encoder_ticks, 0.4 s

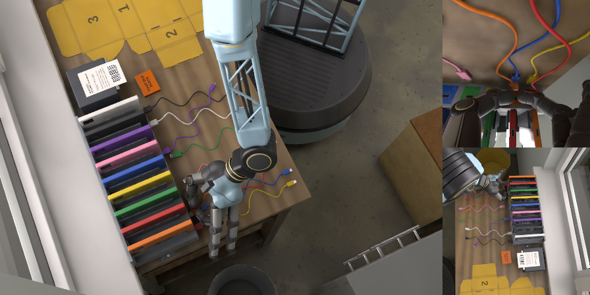R joints 16 64 25 103 59 -44 -127, 832 -59 768, 51 -36 -78, 61 79 4, 4, tips 0 -15 158, 30 125 157, 0 12 160, -30 124 157. Torso joints 563. Camera 1074 107 2052, -31 -13 -94, -38 92 0
2226,2779,2328,3215,2717,1550,604,4,0,-15,158,30,125,157,0,12,160,-30,124,157,563

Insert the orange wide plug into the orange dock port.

2231,2783,2332,3207,2721,1550,594,4,0,-15,158,30,124,157,0,12,160,-30,124,157,562
